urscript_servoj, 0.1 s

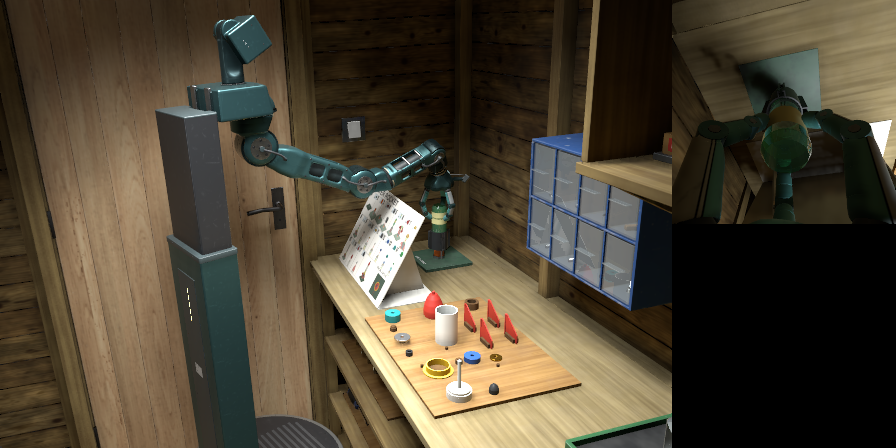R joints 13 58 53 26 -80 140, 691 -97 967, 0 0 -100, -87 -48 0, 43, tips 0 -28 152, 28 16 152, -26 15 152. Torso joints 656. Base. Camera -713 -1530 1627, 53 78 -32, 81 -58 -5
servoj([0.2326, 1.0105, 0.9175, 0.4530, -1.3937, 2.4456])
rq_move(181)
set_thumb([0.000, -0.028, 0.152])
set_index([0.028, 0.016, 0.152])
set_middle([-0.026, 0.015, 0.152])
set_torso([0.656])
set_base([0.000, 0.000, 0.0000])

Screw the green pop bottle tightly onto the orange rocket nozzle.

servoj([0.2046, 0.9639, 1.0073, 0.2840, -1.3337, 2.7255])
rq_move(206)
set_thumb([0.000, -0.016, 0.147])
set_index([0.011, 0.007, 0.145])
set_middle([-0.010, 0.006, 0.145])
set_base([0.000, 0.000, -0.0004])
